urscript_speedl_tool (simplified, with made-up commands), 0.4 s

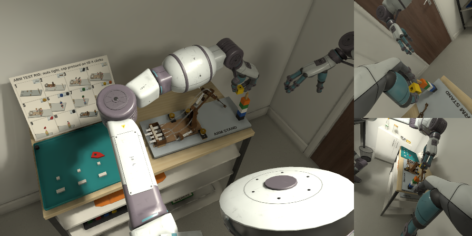R 606 793 903, -1 100 0, -100 -1 -1, 119, tips 21 -14 152, 30 130 154, 6 130 155. L 305 773 880, -8 97 22, -95 0 -32, 25, tips 21 -36 153, 33 -81 154, 9 -81 154. Base. Camera 1015, 3 75 67, 100 -4 0

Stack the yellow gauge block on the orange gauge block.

right: speedl(in_tool([0.000, 0.000, 0.000, 0.00, 0.00, 0.00]), a=5)
right: rq_move(0)
right: set_thumb([0.000, 0.000, 0.000])
right: set_index([0.000, 0.000, 0.000])
right: set_middle([0.000, 0.000, 0.000])
left: speedl(in_tool([0.000, -0.100, 0.008, -0.02, 0.00, -0.09]), a=5)
left: rq_move(233)
left: set_thumb([0.000, 0.000, 0.000])
left: set_index([0.000, 0.000, 0.000])
left: set_middle([0.000, 0.000, 0.000])
set_base([0.000, 0.000, 0.000])
